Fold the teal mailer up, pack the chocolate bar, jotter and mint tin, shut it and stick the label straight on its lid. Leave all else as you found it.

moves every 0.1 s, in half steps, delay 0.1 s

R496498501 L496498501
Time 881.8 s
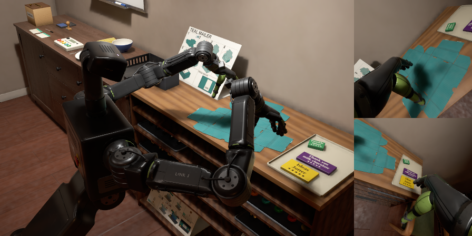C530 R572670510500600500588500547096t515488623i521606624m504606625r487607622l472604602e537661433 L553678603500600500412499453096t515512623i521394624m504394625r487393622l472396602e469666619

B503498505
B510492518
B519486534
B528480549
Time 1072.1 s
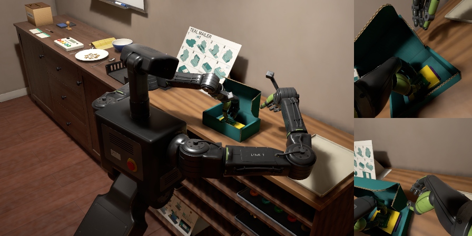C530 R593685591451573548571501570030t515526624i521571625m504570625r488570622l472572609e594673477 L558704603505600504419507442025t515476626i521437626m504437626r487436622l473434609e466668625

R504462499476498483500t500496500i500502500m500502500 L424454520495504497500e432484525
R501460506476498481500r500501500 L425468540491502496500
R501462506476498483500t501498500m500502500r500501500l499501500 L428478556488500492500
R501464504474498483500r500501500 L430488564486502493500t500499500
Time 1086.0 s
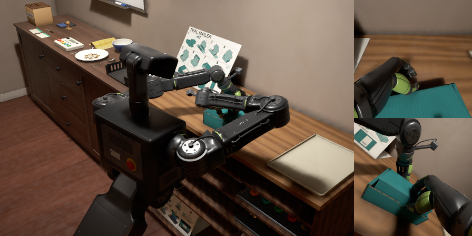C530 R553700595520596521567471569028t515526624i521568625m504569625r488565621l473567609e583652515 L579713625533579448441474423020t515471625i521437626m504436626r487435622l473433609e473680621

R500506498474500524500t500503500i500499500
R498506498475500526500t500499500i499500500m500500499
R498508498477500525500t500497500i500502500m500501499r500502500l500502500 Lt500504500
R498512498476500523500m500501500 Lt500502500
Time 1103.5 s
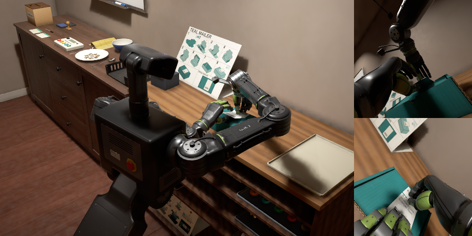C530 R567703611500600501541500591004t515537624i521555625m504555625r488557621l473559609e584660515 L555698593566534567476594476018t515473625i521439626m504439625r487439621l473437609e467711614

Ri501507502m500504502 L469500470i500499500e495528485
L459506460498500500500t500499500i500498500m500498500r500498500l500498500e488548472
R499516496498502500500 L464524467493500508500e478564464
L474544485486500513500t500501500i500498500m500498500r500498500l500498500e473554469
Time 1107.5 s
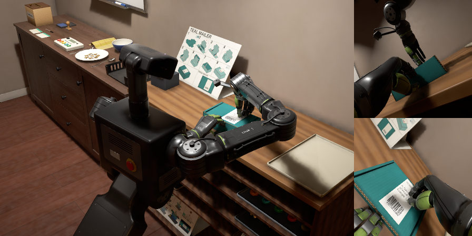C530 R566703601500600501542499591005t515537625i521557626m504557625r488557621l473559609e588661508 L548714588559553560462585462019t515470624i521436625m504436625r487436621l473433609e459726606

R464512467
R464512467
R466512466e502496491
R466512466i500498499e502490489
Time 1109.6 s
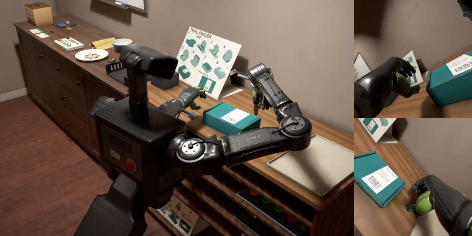C530 R583685580499600500549501587040t515520624i521574625m504575625r488575621l473577609e592654486 L523694621542568561462574444039t515480624i521426625m504426625r487426622l473423609e443729609

L472482541t500501500e490500502
L490494510500498502500
R498498498
L500498498
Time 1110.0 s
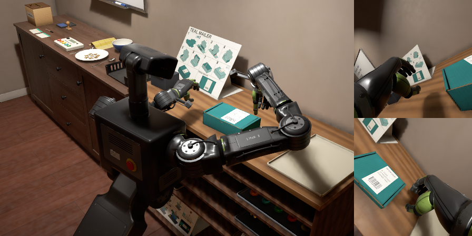C530 R583685580499600500549501587040t515519625i521574625m504575625r488575621l473577609e591654487 L519692626538569561463572442040t515481624i521425626m504425625r487425622l473423609e442728609

hold
hold
hold
hold
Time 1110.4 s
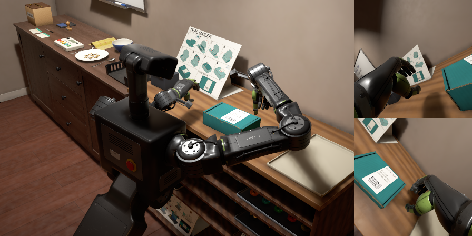C530 R583685580499600500549501587040t515519625i521574625m504575625r488575621l473577609e591654487 L520692626538569561463572442040t515481624i521425626m504425625r487425622l473423609e442728609

hold
hold
hold
hold
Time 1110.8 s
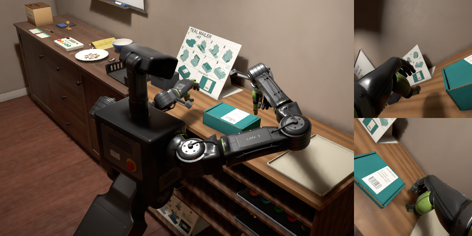C530 R583685580499600500549501587040t515519625i521574625m504575625r488575621l473577609e591654487 L520692626538569561463572442040t515481624i521425625m504425625r487425622l473423609e442728609

done
